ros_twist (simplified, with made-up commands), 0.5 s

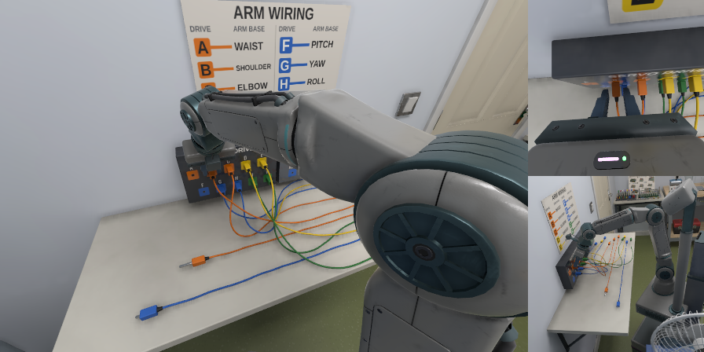R 464 352 148, 44 23 -87, 45 -89 0, 26. Base. Head 6 36. Camera 11 160 463, 81 9 -58, 11 -99 0

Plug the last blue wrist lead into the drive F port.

twist: {linear: {x: -0.184, y: 0.004, z: 0.051}, angular: {x: -0.02, y: 0.02, z: 0.93}}
gripper: {position: 0.026}
cmd_vel: {linear: {x: -0.001, y: 0.000}, angular: {z: 0.001}}
head: {pan: 0.00, tilt: 0.00}
